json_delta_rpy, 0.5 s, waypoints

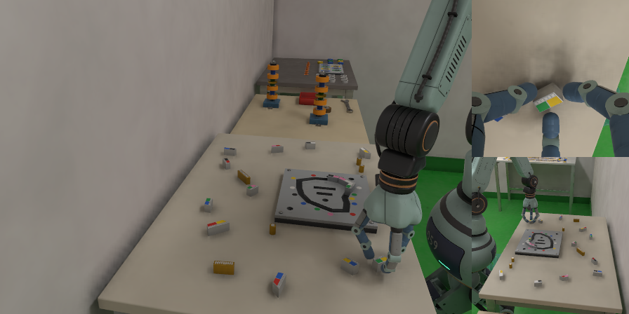R 269 167 26, 0 0 -100, -78 63 0, 30, tips 0 -23 146, 20 11 147, -19 12 147. Base. Camera 574 731 484, -5 -91 -40, -100 5 0

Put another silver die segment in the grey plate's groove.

{"arm": {"position": {"x": 0.0, "y": 0.0, "z": -5.0}, "grip": 0.01, "thumb": {"thumb_x": 0.0, "thumb_y": 9.2, "thumb_z": 0.1}, "index": {"index_x": -8.1, "index_y": -4.4, "index_z": -1.8}, "middle": {"middle_x": 7.5, "middle_y": -4.5, "middle_z": -1.9}}, "base": {"forward": -0.2, "left": 0.0, "turn_left": 0.0}}
